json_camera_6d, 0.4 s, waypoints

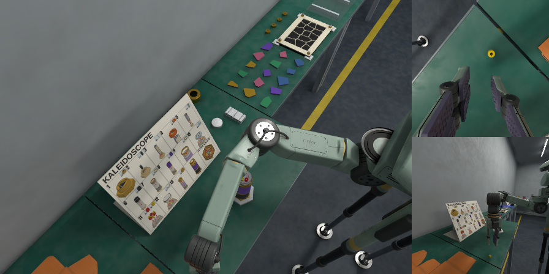R 0 407 940, 4 52 85, -99 10 -2, 28. Base. Camera 1088, -3 -52 -85
{"arm": {"position": [0.000, 0.407, 0.940], "rotation": [0.095, 0.848, -0.521, -0.995, 0.101, -0.016], "gripper": 0.028}, "base": [0.000, 0.000, 0.000]}

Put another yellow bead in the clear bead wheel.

{"arm": {"position": [-0.016, 0.443, 0.944], "rotation": [0.094, 0.846, -0.525, -0.995, 0.097, -0.024], "gripper": 0.028}, "base": [-0.001, 0.000, 0.000]}
